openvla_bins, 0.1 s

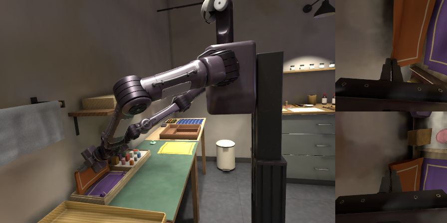R -343 227 1076, -76 56 32, 59 81 -1, 3. L -398 266 878, -76 56 32, 59 81 -1, 2. Base. Camera 519, -7 -98 -17

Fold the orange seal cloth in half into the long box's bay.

130 132 128 127 129 126 8 130 132 128 127 128 126 8 128 128 128
